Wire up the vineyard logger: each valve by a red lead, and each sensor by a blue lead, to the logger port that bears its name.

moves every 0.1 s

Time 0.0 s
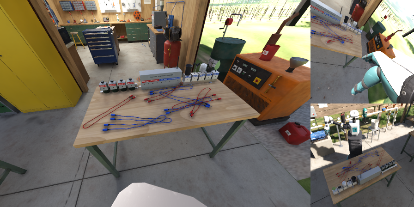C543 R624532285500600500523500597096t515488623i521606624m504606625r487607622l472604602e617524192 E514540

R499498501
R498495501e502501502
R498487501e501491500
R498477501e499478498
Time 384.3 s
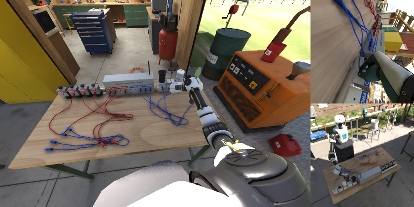C549 R534641413490566575401500487000t515539625i516556626m507544568r490540560l479540555e568609304 E478548

R500497507t501510497i502491497m500500497r500501498l500501498
R499497510t501512496i502489496m500500497r500501498l500501498
R499496511t500513496i502488496m500500497
R499497513t499514495i501486495r499501498l500501498
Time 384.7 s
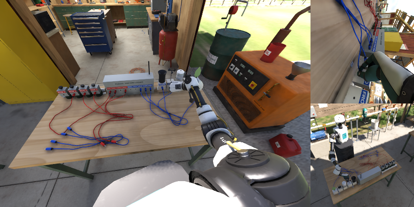C549 R534640416490566574401500486000t517539625i517556626m507544565r490541558l479541553e567608307 E478548

R499497515t499515495i502485495m500501498
Rt500516494
R500497511t499514495i502486495r500501499
Rt498512496i501488496
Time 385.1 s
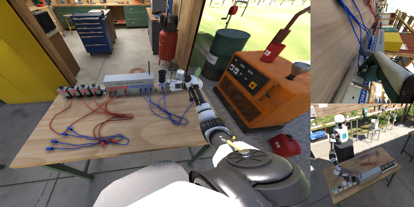C548 R534640417489567574401499486000t518539625i517556626m507545563r490542557l478541551e566607309 E478548

Rm500500501r500501500
Rt498510497i501490497m500499502r500500501l500499501
R500498507
R499498500m500499503r500499502l501499502
R499498497t498508497i501492497
Rt498501498i500498498m500500502r500500503l501499503
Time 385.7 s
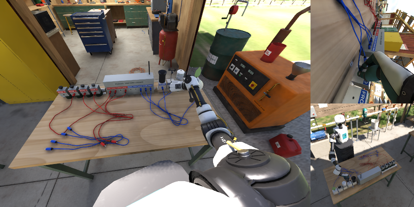C549 R534640415490566574401500486000t516539625i516556626m507544566r490541559l479540553e567608306 E478548

Rt499494499i499505499m500498504r500499504l500499503
R499497499t499491499i499507499m500500507r500499503
Rt499491500i499508500r500500502l500500502
Rt499495500r500500502l500500502
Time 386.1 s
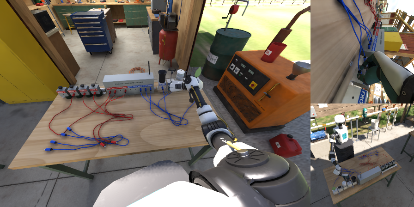C549 R534640415490566575401500487007t515531624i515562625m507543573r490541562l478539556e567608305 E478548

Ri500502500r500500502
Rr500500502l500500502
R500495495i500499500r500500502
R501487489
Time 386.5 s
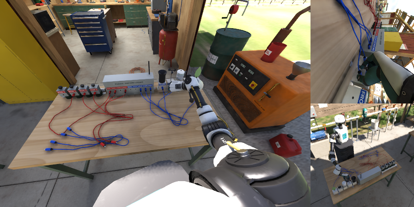C549 R534639414490566575401500487010t515529624i515564625m507544574r490541565l478539559e568608305 E478548

R502477486l501500501
R502467487
R500469492
R499481496
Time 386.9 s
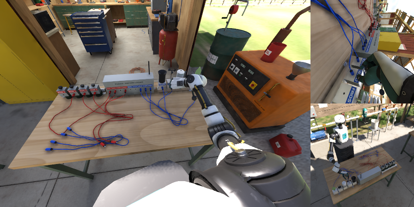C549 R534629411490566575401500487009t515529624i515564625m507544574r490541566l479539559e573608302 E478548

hold
R499498499
hold
hold
B500504500
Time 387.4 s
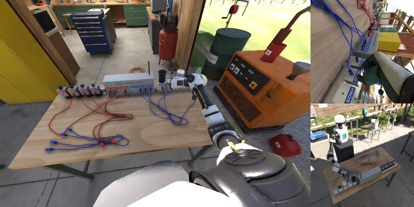C549 R534629411490566575401500487009t515529624i515564625m507544574r490541566l479539559e574607302 E478548

B501511500
B501519500
B501527500
B501535500
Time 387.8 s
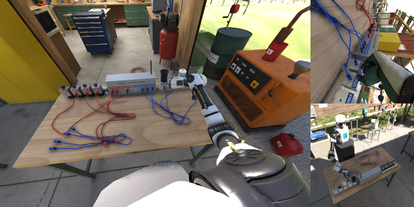C549 R533629410490566575401500487009t515529624i515564625m507544574r490541566l479539559e572608302 E478548

B502543500
B502549500
B503555500
B503560500
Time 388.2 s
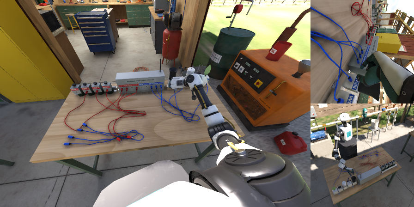C549 R534629410490566575401500487009t515529624i515564625m507544574r490541566l479539559e570608301 E478548

B503565501
B503568501
B503572500
B503574500
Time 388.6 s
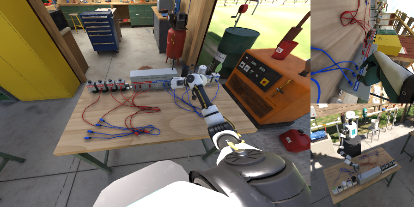C549 R534629410490566575401500487009t515529624i515564625m507544574r490541566l479539559e574608302 E478548

B503576500
B503575500
B504575500
B504574500
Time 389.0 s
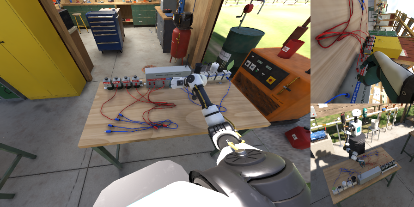C549 R534629411490566575401500487009t515529624i515564625m507544574r490541566l479539559e574607302 E478548

B503570500
B503568500
B503564501
B502558501
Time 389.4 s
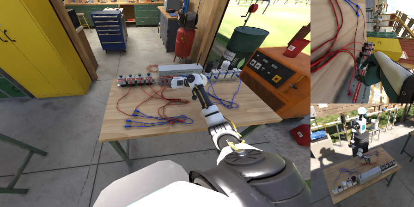C549 R535629411490566575401500487009t515529624i515564625m507544574r490541566l479539559e575607303 E478548

B502552500
B502547500
B502539500
B501533500
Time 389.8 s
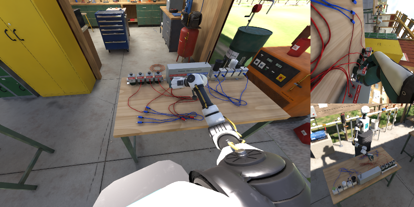C549 R535629411490566575401500487009t515529624i515564625m507544574r490541566l479539559e573607302 E478548

B501524500
B501516500
B500508500
hold
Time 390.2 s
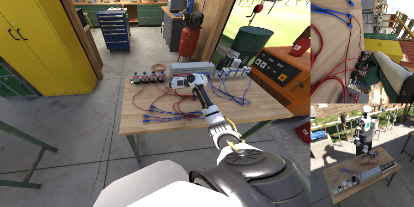C549 R535629411490566575401500487009t515529624i515564625m507544574r490541566l479539559e575607303 E478548

hold
hold
hold
hold
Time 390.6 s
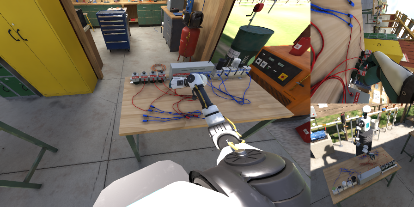C549 R534629411490566575401500487009t515529624i515564625m507544574r490541566l479539559e573607302 E478548

hold
hold
hold
R501500491500505500500i500501500
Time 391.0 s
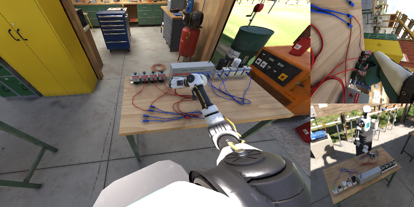C549 R534629411490566575401500487009t515529624i515564625m507544574r490541566l479539559e574607302 E478548

R503501482500510500500
R503503473500517500500
R504503470500522500500
R502504470499525500500
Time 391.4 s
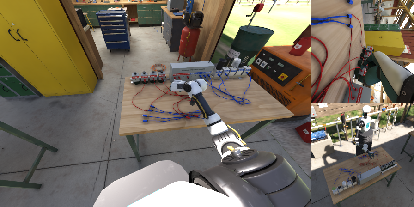C549 R536630403505566575400500506010t515529624i515564625m507544574r490541566l479539559e578613292 E478548

R502503472499527500500
R502503474500528500500
R503503475500530500500
R503503477500530500500
